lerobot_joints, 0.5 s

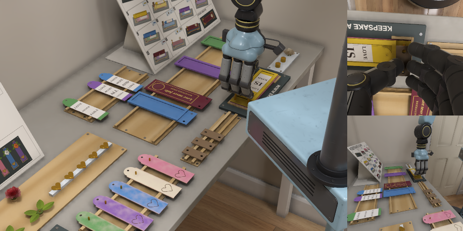R joints 9 27 20 141 -33 16 -81, 455 66 69, 0 0 -100, -54 84 0, 3, tips 0 -14 176, 30 12 178, 0 13 178, -30 12 178. Torso joints 516. Camera -551 719 853, 73 -33 -60, -41 -91 -1
{"j1.pos": 8.6, "j2.pos": 26.7, "j3.pos": 20.0, "j4.pos": 141.3, "j5.pos": -33.4, "j6.pos": 16.3, "j7.pos": -81.1, "grip.pos": 2, "thumb_x.pos": 0.0, "thumb_y.pos": -13.8, "thumb_z.pos": 176.0, "index_x.pos": 30.3, "index_y.pos": 12.5, "index_z.pos": 177.9, "middle_x.pos": 0.0, "middle_y.pos": 12.5, "middle_z.pos": 178.0, "ring_x.pos": -30.3, "ring_y.pos": 12.5, "ring_z.pos": 178.3, "t1.pos": 515.5}

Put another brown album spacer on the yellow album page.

{"j1.pos": 6.4, "j2.pos": 28.1, "j3.pos": 17.7, "j4.pos": 141.2, "j5.pos": -35.0, "j6.pos": 14.5, "j7.pos": -79.5, "grip.pos": 0, "thumb_x.pos": 0.0, "thumb_y.pos": -5.2, "thumb_z.pos": 172.6, "index_x.pos": 30.3, "index_y.pos": 8.8, "index_z.pos": 176.8, "middle_x.pos": 0.0, "middle_y.pos": 8.0, "middle_z.pos": 176.4, "ring_x.pos": -30.3, "ring_y.pos": 7.9, "ring_z.pos": 176.7, "t1.pos": 515.5}
